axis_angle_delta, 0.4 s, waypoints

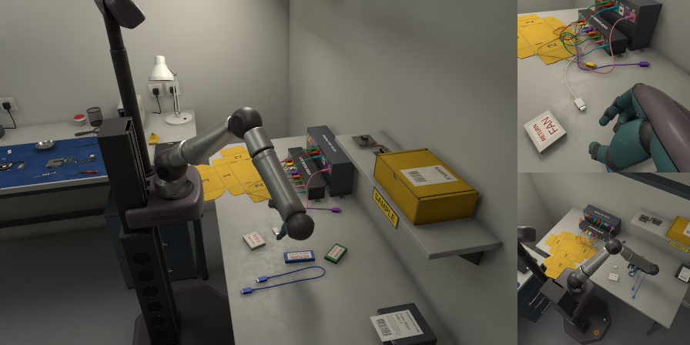R 409 -233 957, -39 37 -84, 68 73 0, 14, tips 15 27 124, 15 67 125, 7 43 74, -10 40 66, -22 39 60. Base. Camera 190 -1199 1819, 13 84 -53, 98 -17 -4

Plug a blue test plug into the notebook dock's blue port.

position: -2.8 -5.4 -3.4; rotation: 0.01 0.03 1.00 29.2; gripper: 1.4; thumb: 0.0 0.0 0.0; index: 0.0 0.0 0.0; middle: 0.0 0.0 -0.1; ring: 0.0 0.0 0.0; little: 0.1 0.1 0.0
base: 0.0 0.0 0.0
